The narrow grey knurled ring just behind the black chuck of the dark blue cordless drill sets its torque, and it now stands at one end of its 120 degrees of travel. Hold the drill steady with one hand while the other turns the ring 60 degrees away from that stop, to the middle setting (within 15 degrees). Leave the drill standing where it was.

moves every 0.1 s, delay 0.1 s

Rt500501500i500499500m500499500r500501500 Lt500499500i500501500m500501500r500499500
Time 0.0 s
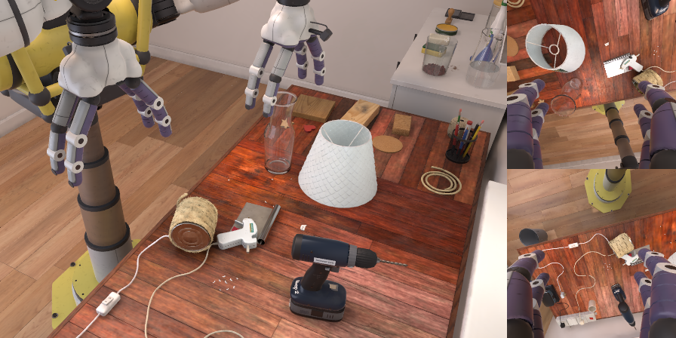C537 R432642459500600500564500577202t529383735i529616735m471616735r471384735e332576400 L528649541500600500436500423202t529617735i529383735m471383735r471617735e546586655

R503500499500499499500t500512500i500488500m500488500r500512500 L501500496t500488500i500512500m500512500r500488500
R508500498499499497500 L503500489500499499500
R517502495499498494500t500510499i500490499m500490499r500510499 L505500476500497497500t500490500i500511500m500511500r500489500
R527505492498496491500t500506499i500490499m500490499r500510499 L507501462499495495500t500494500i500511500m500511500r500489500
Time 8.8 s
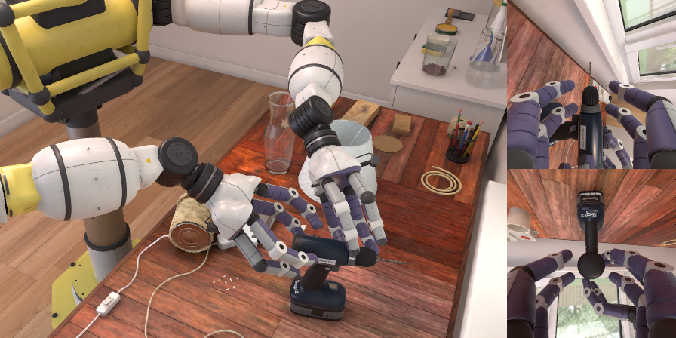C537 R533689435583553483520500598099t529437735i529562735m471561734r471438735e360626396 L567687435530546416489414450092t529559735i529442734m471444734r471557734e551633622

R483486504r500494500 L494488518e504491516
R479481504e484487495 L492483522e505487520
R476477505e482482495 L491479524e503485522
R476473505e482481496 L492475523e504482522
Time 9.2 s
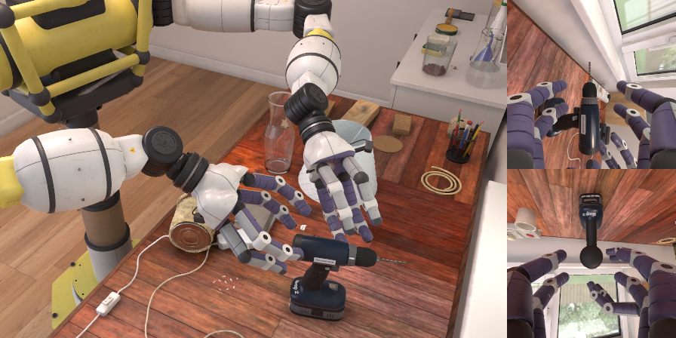C537 R524681437583552483521500598109t529433734i529567735m471567734r471433735e353621393 L563680444531545416489414450109t529568735i529433734m471432734r471567735e552629631

R478473505e483481497 L492476521e503481520
R482475504 L494475518e502482519
R485476504500500501500 L494478516e501482516
R489481502 L496481511
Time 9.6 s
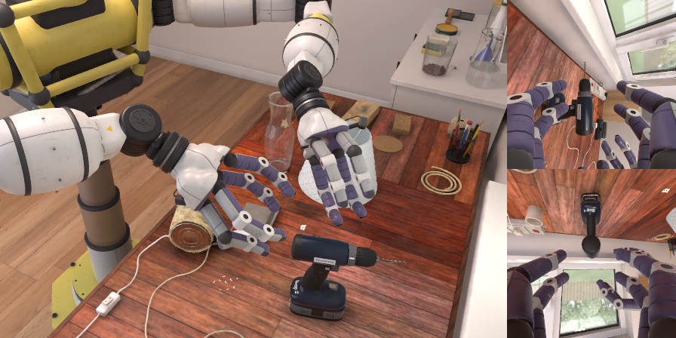C537 R517671439583552483520500598109t529433734i529567735m471567734r471433735e347616392 L561671452531545416489414450110t529568735i529433734m471432734r471567735e553624638

R493490501 L497491506
L500495502
hold
R500499501
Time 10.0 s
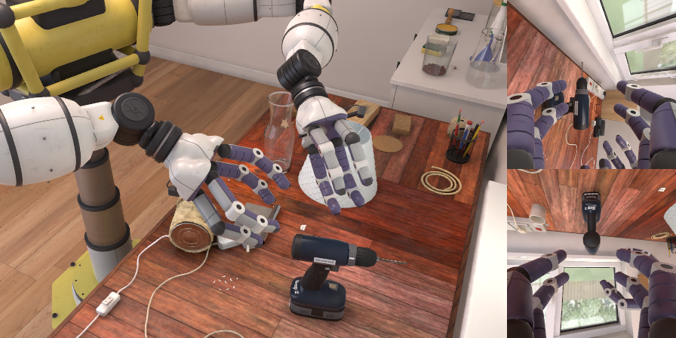C537 R514667439583553483521500598109t529433734i529567735m471567734r471433735e344612392 L559667454530546416490414450110t529568735i529433734m471432734r471567735e553620641

hold
hold
hold
hold
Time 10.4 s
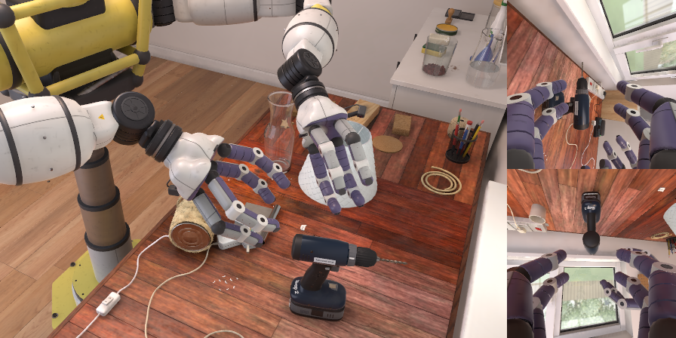C537 R514667439583553483521500598109t529433734i529567735m471567734r471433735e344612392 L560667454530546416490414450110t529568735i529433734m471432734r471567735e553620641

hold
hold
hold
hold
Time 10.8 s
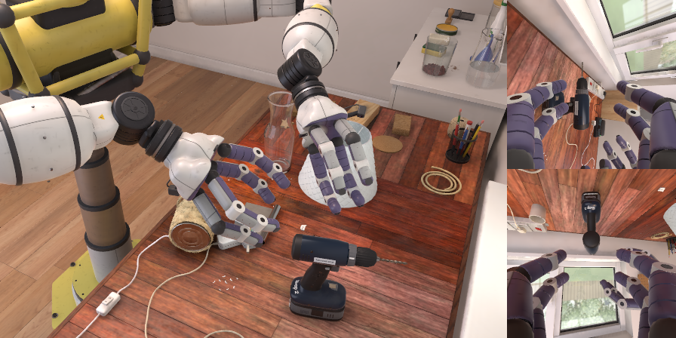C537 R514667439583553483521500598109t529433734i529567735m471567734r471433735e344612392 L560667454530546416490414450110t529568735i529433734m471432734r471567735e553620641

hold
hold
hold
hold
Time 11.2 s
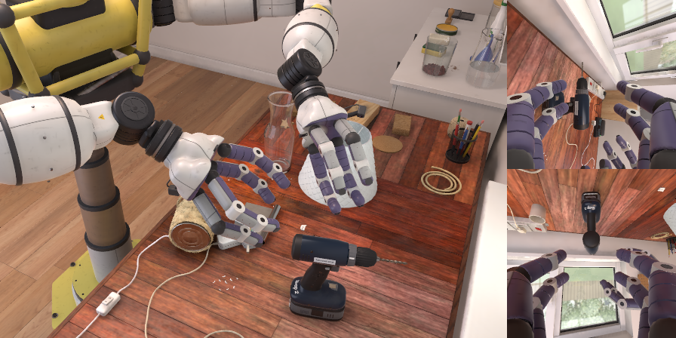C537 R514667439583553483521500598109t529433734i529567735m471567734r471433735e344612392 L560667454530546416490414450110t529568735i529433734m471432734r471567735e553620641

hold
hold
hold
hold
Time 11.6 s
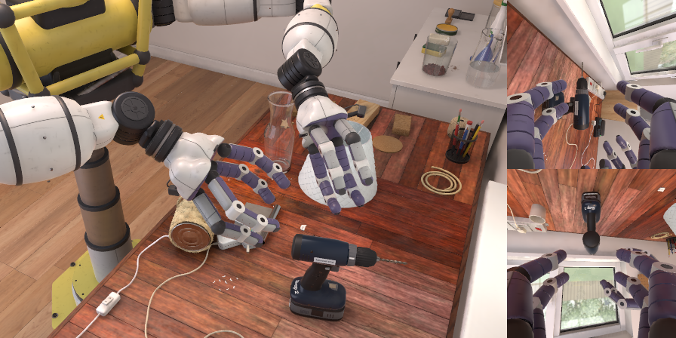C537 R514667439583553483521500598109t529433734i529567735m471567734r471433735e344612392 L560667454530546416490414450110t529568735i529433734m471432734r471567735e553620641

done
